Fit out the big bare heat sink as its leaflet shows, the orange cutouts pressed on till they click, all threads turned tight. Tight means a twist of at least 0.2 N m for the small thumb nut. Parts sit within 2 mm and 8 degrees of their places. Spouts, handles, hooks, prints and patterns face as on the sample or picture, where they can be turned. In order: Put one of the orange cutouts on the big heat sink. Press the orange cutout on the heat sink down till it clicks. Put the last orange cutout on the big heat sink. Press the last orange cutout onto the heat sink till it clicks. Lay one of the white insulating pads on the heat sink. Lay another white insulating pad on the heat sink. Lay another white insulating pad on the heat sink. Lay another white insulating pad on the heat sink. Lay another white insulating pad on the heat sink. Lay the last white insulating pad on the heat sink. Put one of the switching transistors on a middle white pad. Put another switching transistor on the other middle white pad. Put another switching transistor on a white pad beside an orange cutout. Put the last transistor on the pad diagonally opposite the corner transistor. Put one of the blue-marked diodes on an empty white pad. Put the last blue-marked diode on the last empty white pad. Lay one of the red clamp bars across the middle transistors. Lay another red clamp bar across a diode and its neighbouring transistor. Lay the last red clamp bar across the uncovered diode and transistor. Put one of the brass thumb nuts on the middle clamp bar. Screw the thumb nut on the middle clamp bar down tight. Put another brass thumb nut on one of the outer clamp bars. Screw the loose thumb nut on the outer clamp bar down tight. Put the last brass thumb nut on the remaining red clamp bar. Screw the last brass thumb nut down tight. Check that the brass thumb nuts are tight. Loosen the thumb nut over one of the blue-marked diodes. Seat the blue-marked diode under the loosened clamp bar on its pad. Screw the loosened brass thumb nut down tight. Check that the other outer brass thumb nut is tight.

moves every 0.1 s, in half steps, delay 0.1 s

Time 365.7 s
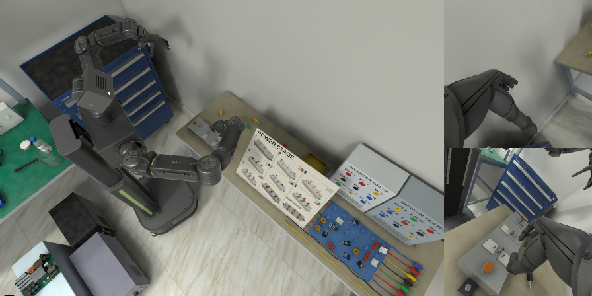C561 R477779423490599503422491561017t514519591i514560591m506537561r492534554l482533549e474719344 L404724524500600499416499446081t513510603i518411604m503410605r489410602l476412586e314707518

R429494454l500500501e483488442
R420498448
R425500451
R436500458
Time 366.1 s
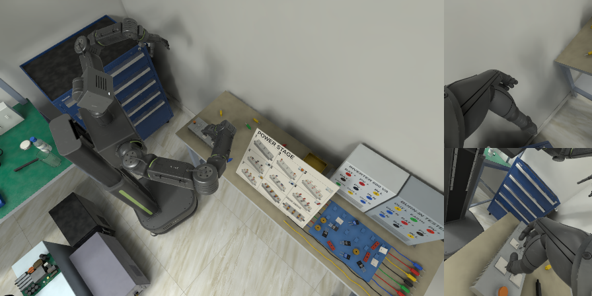C561 R467778416491600503422491561017t514519591i514560591m506537562r491534555l482533550e471717335 L404724524500600499416499446081t513510603i518411604m503410605r489410602l476412586e314707518

R461500474
R481500487
hold
hold
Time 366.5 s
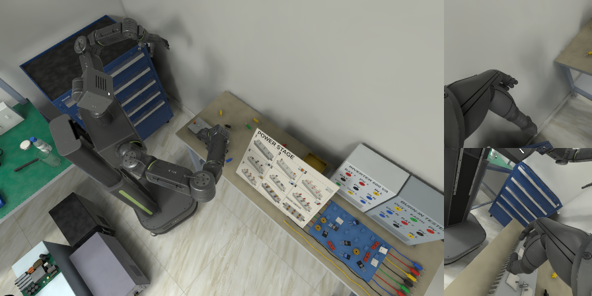C561 R459778411490599503422491561017t514519591i514560591m506537562r491534555l482533550e469717328 L404724524500600500416500446081t513510603i518411604m503410605r489410602l476412586e314707518

hold
R499490498
R499482498
R499472498
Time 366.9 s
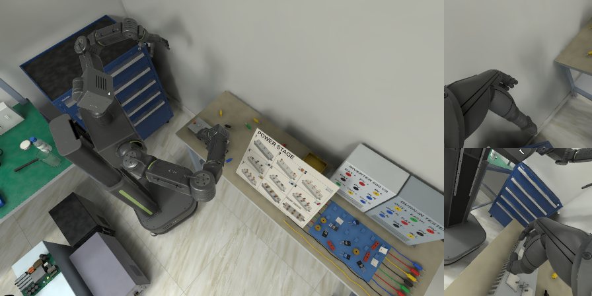C561 R459777411490599503422490561017t514519591i514560591m506537562r491534555l482533550e469717328 L404724524500600500416500446081t513510603i518411604m503410605r489410602l476412586e314707518

R499470498
R499478498
hold
R498496500
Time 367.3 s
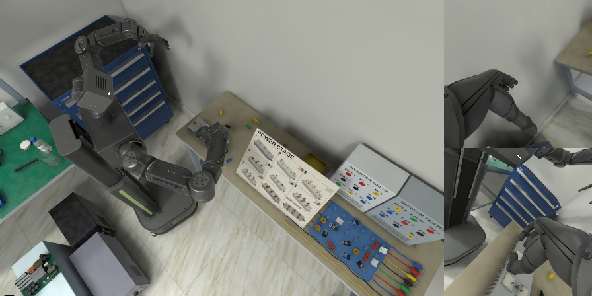C561 R459773411490599503422490561017t514519591i514560591m506537562r491534555l482533550e468716327 L404724524500600500416500446081t513510603i518411604m503410605r489410602l476412586e314707518

hold
hold
B500499500
B500495501
B501489502
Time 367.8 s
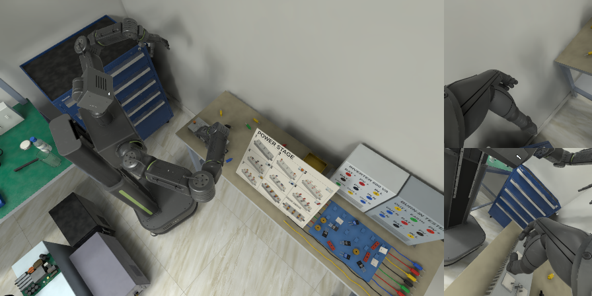C561 R459773411490599503422490561017t514519591i514560591m506537562r491534555l482533550e468716327 L404724524500600499416500446081t513510603i518411604m503410605r489410602l476412586e314707518

B501483503
R503500495 B501477503
R503500495500500500500 B502471504
B502466505
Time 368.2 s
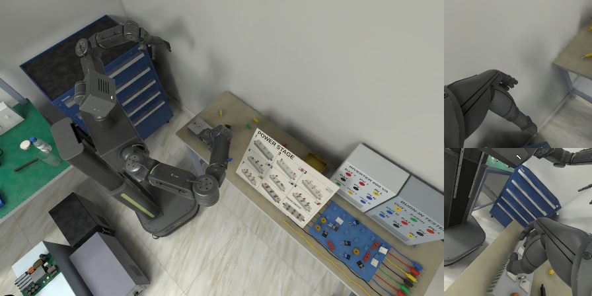C561 R463773406490599503421490561017t514519591i514560591m506537562r491534555l482533550e472716323 L408724519500600499416500445081t513510603i518411604m503410605r489410602l476412586e317707512

B503461506
B503456506
B503450507
B503446508
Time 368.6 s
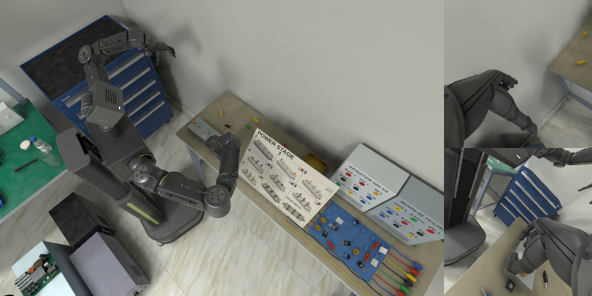C561 R471773396490599502420491559017t514519591i514560591m506537562r491534555l482533550e483716313 L414724508500600499417500444081t513510603i518411604m503410605r489410602l476412586e324707500

B504442509
B504438509
B504434509
B505431510
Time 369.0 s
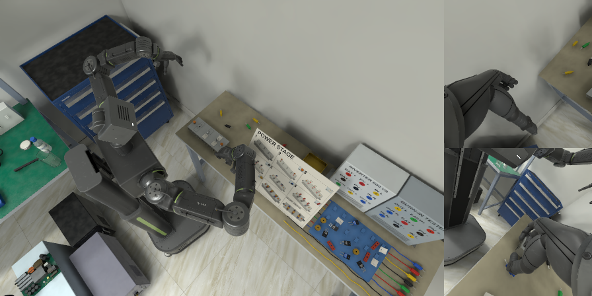C561 R487773378490599502419491557017t514519591i514560591m506537562r491534555l482533550e499716297 L427724488500600499419500442081t513510603i518411604m503410605r489410602l476412586e336707480

B505429510
B505427511
B505424511
B505423512
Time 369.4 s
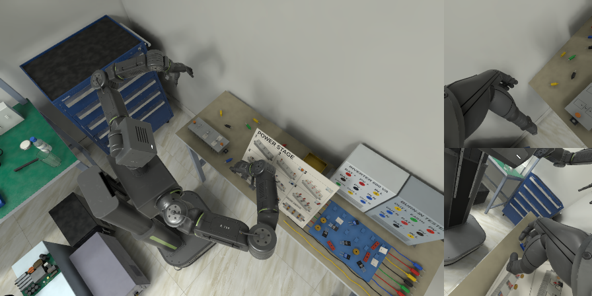C561 R506773358490599502417491555017t514519591i514560591m506537562r491534555l482533550e519716278 L442724467500600499421500439081t513510603i518411604m503410605r489410602l476412586e351707456

B505422511
B505421511
B506421512
B506421512
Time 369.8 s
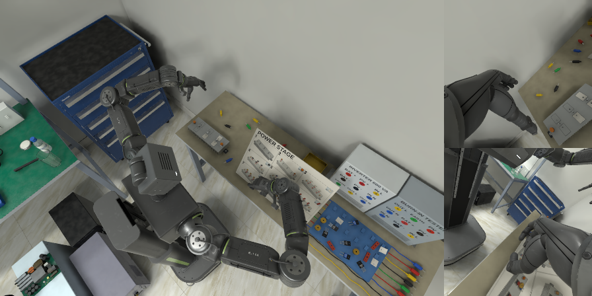C561 R526773337490599501415491552017t514519591i514560591m506537562r491534555l482533550e542716258 L459724444500600499423500437081t513510603i518411604m503410605r489410602l476412586e368707431

B506422511
B505423511
B505426511
B505428511
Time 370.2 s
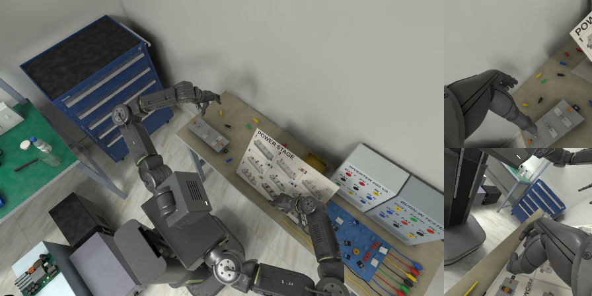C561 R545773320490599501414491550017t514519591i514560591m506537562r491534555l482533550e565716239 L475724425500600500424500434081t513510603i518411604m503410605r489410602l476412586e386707406

B505430510
B504433510
B504436509
B504440509
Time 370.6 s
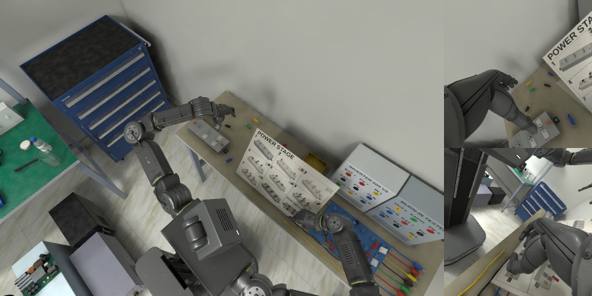C561 R567773301490599501412490547017t514519591i514560591m506537562r491534555l482533550e587716222 L493724403500600500427500432081t513510603i518411604m503410605r489410602l476412586e403707384

B504444508
B503449508
B503453507
R496498500 B503458506
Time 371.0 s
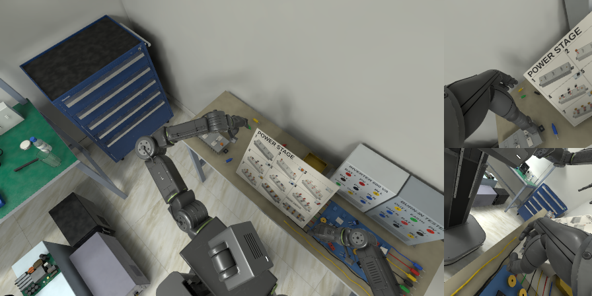C561 R582773288490599501411490545017t514519591i514560591m506537562r491534555l482533550e605716209 L506724388500600500428500430081t513510603i518411604m503410605r489410602l476412586e417707366

B502464505
B502469505
B502475504
B501480503
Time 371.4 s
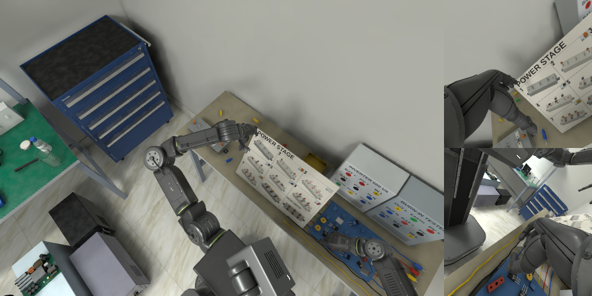C561 R592773279490599501410490543017t514519591i514560591m506537562r491534555l482533550e617716200 L515724378500600500429500429081t513510603i518411604m503410605r489410602l476412586e427707355

B500487502
B500492501
hold
hold
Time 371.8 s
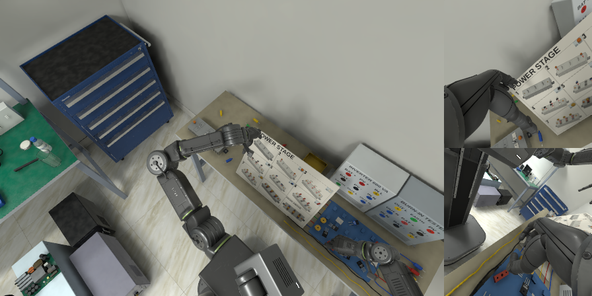C561 R596773276490599501410490543017t514519591i514560591m506537562r491534555l482533550e622716197 L518724375500600500430500429081t513510603i518411604m503410605r489410602l476412586e431707350

hold
hold
hold
hold
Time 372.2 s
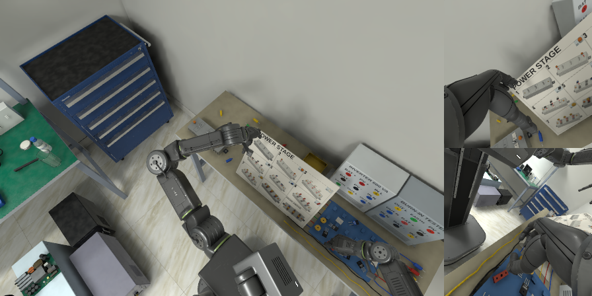C561 R595773277490599500410491543017t514519591i514560591m506537562r491534555l482533550e622716197 L518724376500600499430500429081t513510603i518411604m503410605r489410602l476412586e431707350

R509508513501504498500t500496499i500503500
R523518531499510497500
R540534560500518496500
R556546581499526493500
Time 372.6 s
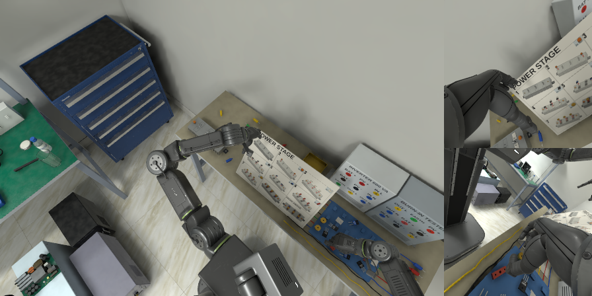C561 R598775280491600500412491546022t514515590i514563591m506537562r491534555l482533550e623716199 L518724375500600500430500429081t513510603i518411604m503410605r489410602l476412586e431707350

R569558600500532491500e509512591
R575564610499536488500
R574564608499534488500
R568558598499532488500
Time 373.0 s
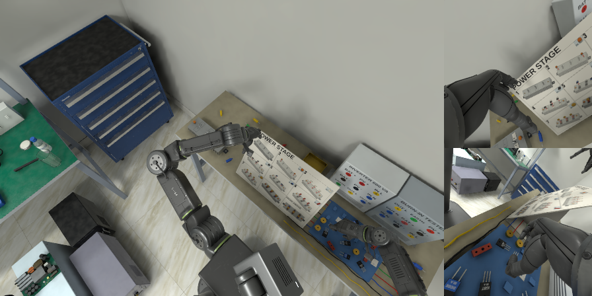C561 R609785297495600500421496561022t514515590i514563591m506537562r491534555l482533550e624718212 L518724376500600500430500429081t513510603i518411604m503410605r489410602l476412586e431707350

R553546577500526491500
R539532557501520494500e493518559
R523518531
hold
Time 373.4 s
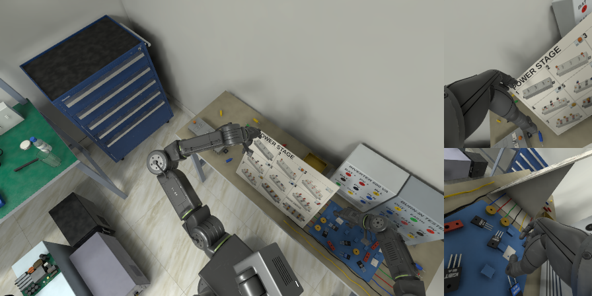C561 R618792309499600500430499571022t514515590i514563591m506537562r491534555l482533550e623723226 L518724376500600500430500429081t513510603i518411604m503410605r489410602l476412586e431707350

hold
hold
hold
R498508499
R498518499
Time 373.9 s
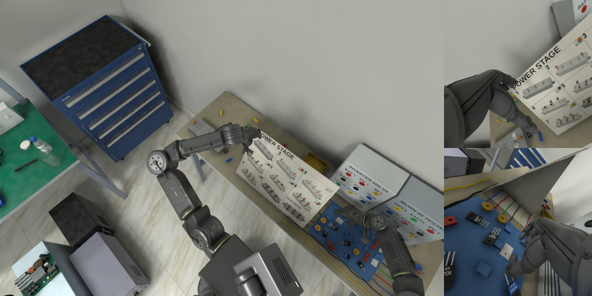C561 R619793311500600500431500572022t514515590i514563591m506537562r491534555l482533550e623723228 L518724376500600499430500429081t513510603i518411604m503410605r489410602l476412586e431707350

R498528499
R499532497
R499530497
R499528497
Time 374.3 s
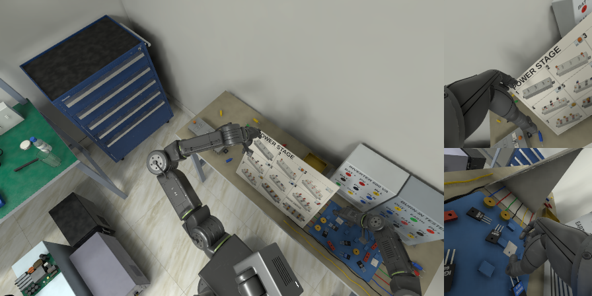C561 R619798311500600500431500572022t514515590i514563591m506537562r491534555l482533550e623726229 L518724376500600499430500429081t513510603i518411604m503410605r489410602l476412586e431707350

R499520497
R499514497
hold
hold
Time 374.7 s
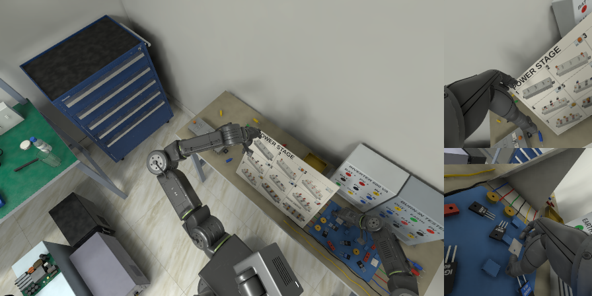C561 R619801311500600500431500572022t514515590i514563591m506537562r491534555l482533550e623728229 L518724376500600499430500429081t513510603i518411604m503410605r489410602l476412586e431707350

hold
Rt500504501i500496501
hold
Rt500504500i500495500
Rt500503500i500495500
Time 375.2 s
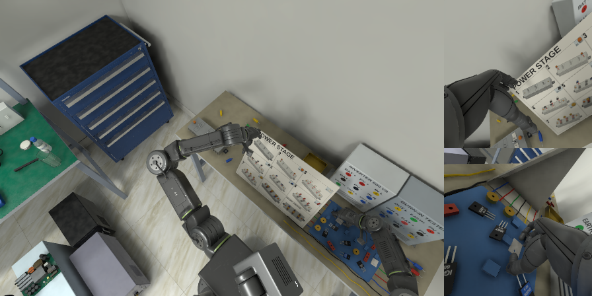C561 R619801311500600500431500572018t514518591i514560592m506537562r491534555l482533550e623729229 L518724376500600499430500429081t513510603i518411604m503410605r489410602l476412586e431707350

Rt500503500i500495500
Ri500495500
Rt500499499i500499499
Rt500502498i501497498m500500498r500500498l500500499
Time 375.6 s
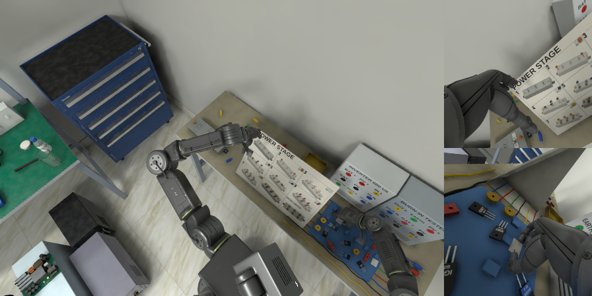C561 R619801311500600500431500572015t514519591i514556592m506537562r491534555l482533550e623729229 L518724376500600499430500429081t513510603i518411604m503410605r489410602l476412586e431707350

Rt500503498m500500497l500500498
Rt500505499i500496499r500500498l501500498
Rt500504499i500495499m500500497r500500498l501500498
Rt500503499r500500498l501500498
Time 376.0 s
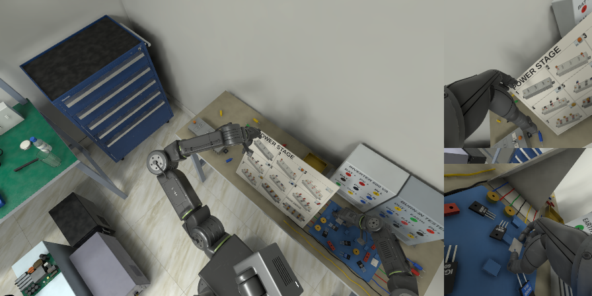C561 R619801311500600500431500572014t514520591i514557591m506537559r492534553l482533548e623729229 L518724376500600499430500429081t513510603i518411604m503410605r489410602l476412586e431707350

Rm500500497r500500498l500500498
hold
R498498499m500500497r500500498l500500498
R498496499
R499490497
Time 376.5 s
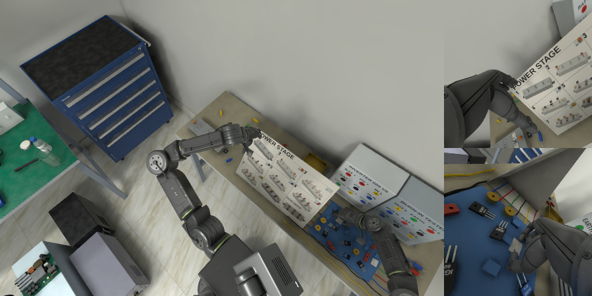C561 R619801311500600500431500572014t514520591i514557592m506537555r492534550l482533545e623729229 L518724376500600499430500429081t513510603i518411604m503410605r489410602l476412586e431707350

R499484497
R499478497i501495498m500501500r500501499l500501499
R499476497e501482503
R499476497
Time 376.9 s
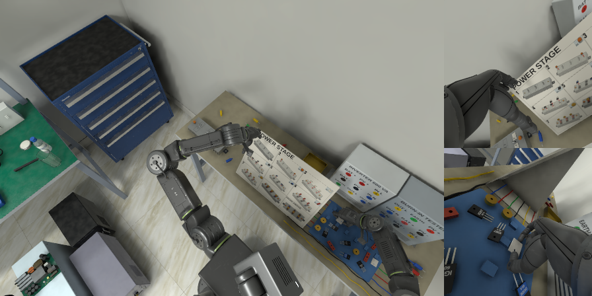C561 R619799311500600500431500572014t514520591i514557592m506537554r492534549l482534544e623727229 L518724376500600499430500429081t513510603i518411604m503410605r489410602l476412586e431707350

R501478498
R499484497
R501488498
hold
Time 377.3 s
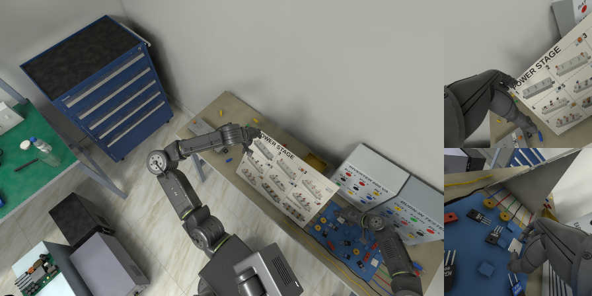C561 R619795311500600500431500572015t514520591i514557592m506538554r492535549l482534544e623725228 L518724376500600499430500429081t513510603i518411604m503410605r489410602l476412586e431707350

hold
hold
R507496490
R519492480500498500500
R538492463
